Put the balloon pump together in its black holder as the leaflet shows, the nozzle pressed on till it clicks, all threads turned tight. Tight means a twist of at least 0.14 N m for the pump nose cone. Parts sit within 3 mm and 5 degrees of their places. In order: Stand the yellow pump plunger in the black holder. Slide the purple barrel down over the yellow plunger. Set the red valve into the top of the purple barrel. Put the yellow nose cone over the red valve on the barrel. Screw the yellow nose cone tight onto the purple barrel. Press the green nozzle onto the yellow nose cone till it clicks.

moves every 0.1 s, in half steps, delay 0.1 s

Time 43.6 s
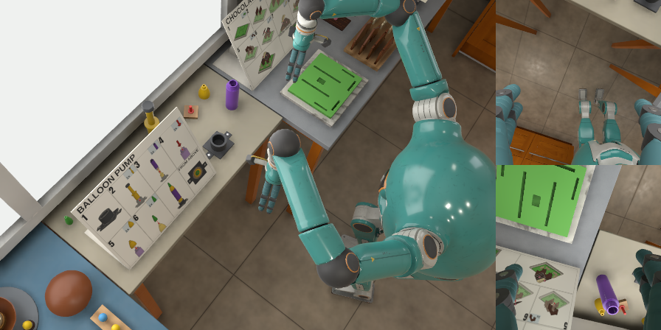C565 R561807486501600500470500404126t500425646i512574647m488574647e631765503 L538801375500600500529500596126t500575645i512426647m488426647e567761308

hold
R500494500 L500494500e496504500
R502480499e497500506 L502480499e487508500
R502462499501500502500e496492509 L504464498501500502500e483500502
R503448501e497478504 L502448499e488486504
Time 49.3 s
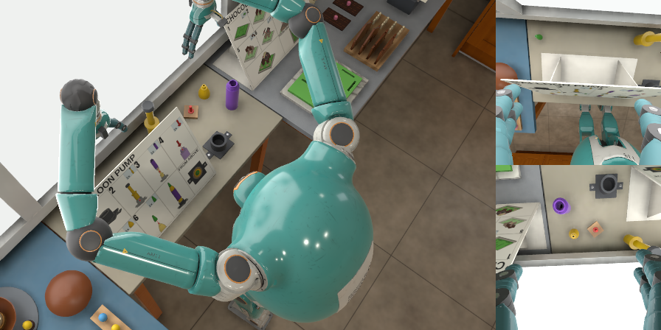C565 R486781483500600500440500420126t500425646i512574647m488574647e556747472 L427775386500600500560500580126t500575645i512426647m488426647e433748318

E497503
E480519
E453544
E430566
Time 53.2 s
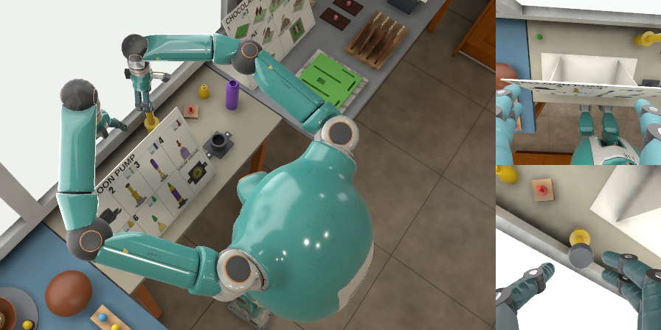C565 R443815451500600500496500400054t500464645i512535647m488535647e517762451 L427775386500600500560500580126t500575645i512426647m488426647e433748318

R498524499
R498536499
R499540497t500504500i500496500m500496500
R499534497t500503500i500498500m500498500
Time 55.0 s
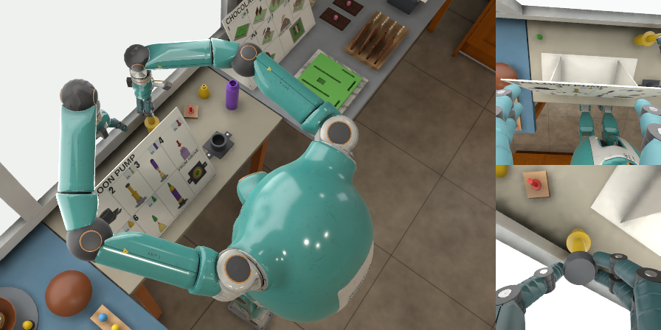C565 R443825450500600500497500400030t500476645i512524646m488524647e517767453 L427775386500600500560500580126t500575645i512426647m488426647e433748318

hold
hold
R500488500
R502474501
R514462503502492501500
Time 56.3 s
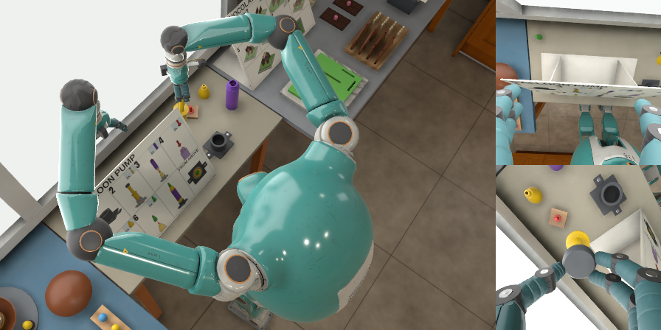C565 R468807452499600501532501405028t500477645i512526647m488519645e541756469 L427775386500600500560500580126t500575645i512426647m488426647e433748318

R597492471500466500500e578486526
R591504464500466500500e571492521
R585514457499468497500e559500515
R566522460499472497500e541504510
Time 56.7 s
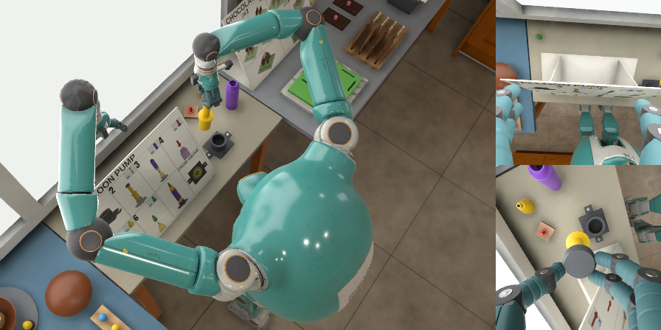C565 R491805445499600501558501418028t500477645i512526647m488519645e558753475 L427775386500600500560500580126t500575645i512426647m488426647e433748318

R543532468499478497500e523508507
R522532483499486497500
R507524494
R500516500
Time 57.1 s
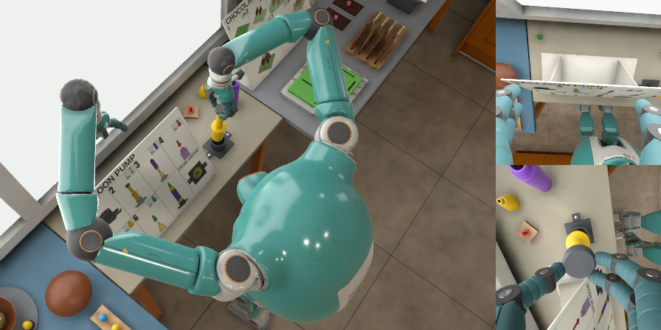C565 R499811440500600500568500427028t500477645i512526647m488519645e564755477 L427775386500600500560500580126t500575645i512426647m488426647e433748318

hold
hold
hold
R495500496502500496500i500480493m500495499
R492500492502500494500
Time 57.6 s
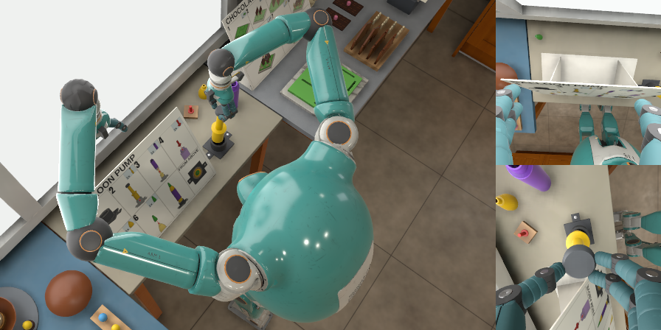C565 R499813440500600500568500427028t500477645i512526647m488519645e564756477 L427775386500600500560500580126t500575645i512426647m488426647e433748318

R491506490503500493500
R492514492502500494500
R495524496502500496500
R500530500
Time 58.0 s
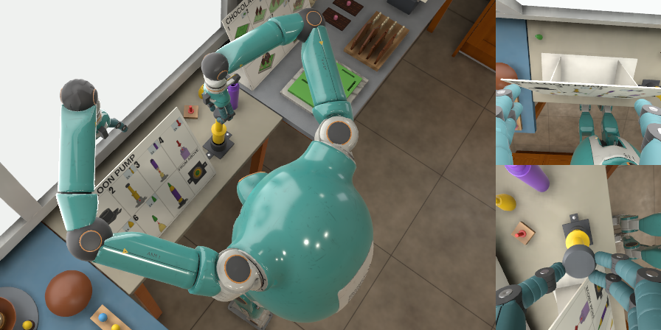C565 R498814438504600502568498427028t500477645i512526647m488519645e559756476 L427775386500600500560500580126t500575645i512426647m488426647e433748318

R500530500
R500528500
R500522500
R500514500
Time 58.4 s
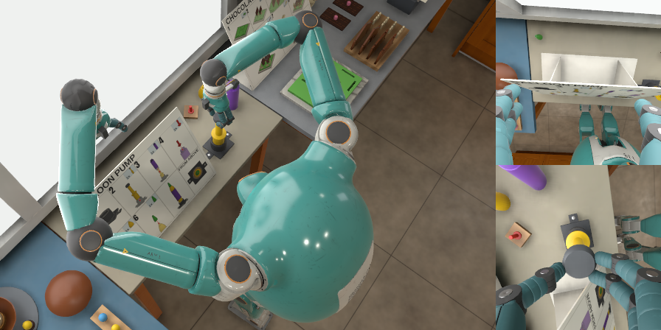C565 R498820438505600502568498427028t500477645i512526647m488519645e558759476 L427775386500600500560500580126t500575645i512426647m488426647e433748318

R500508500
hold
hold
hold
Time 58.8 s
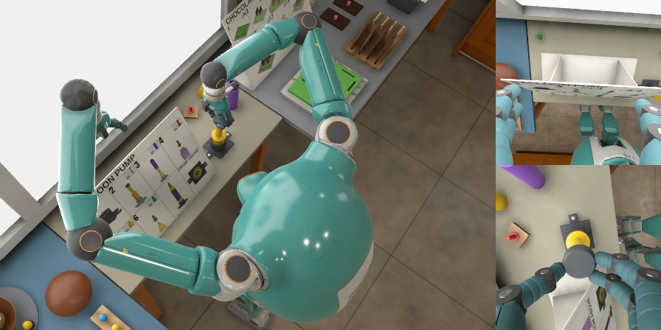C565 R498823438505600502568498427029t500477645i512526647m488519645e558760477 L427775386500600500560500580126t500575645i512426647m488426647e433748318

R500500500t500509497i500489497m500497499
R500502500t500499500i500499500m500499500
R500500500t500499500i500501500m500502500
R500496500t500498500i500503500m500503500
R500486500t500497500i500504500m500505500
R500476500t500492500i500507500m500510501
R501464503i500505500m500509501
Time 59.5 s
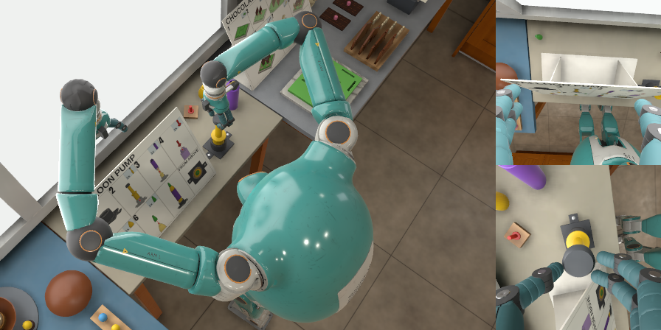C565 R498821438505600502568498427036t500473645i512530647m488523645e558760477 L427775386500600500560500580126t500575645i512426647m488426647e433748318

R504458510t500496500i500501500
R510464532t500492500i500505499m500510500
R518476557499500502500
R523488576i500505500m500506500
